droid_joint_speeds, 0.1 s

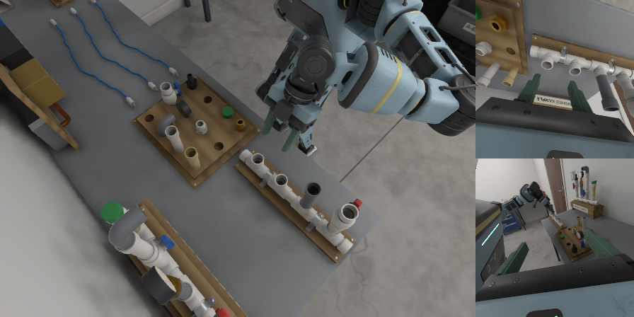R joints 54 42 17 127 -62 82 -22, 392 -230 1147, 20 96 -18, 98 -21 -1, 110. L joints 111 72 -67 126 -104 92 -122, 480 343 1016, 43 5 -90, -10 99 0, 55. Torso joints 395. Base. Camera 754 592 1637, -24 -38 -89, -79 61 -5

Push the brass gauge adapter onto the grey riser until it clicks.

[-0.04, -0.01, 0.01, 0.00, -0.01, 0.01, -0.02, 0.00, -0.10, -0.55, -0.22, 0.18, -0.24, 0.15, 0.71, 0.50, 0.009, 0.000, 0.000, 0.00]
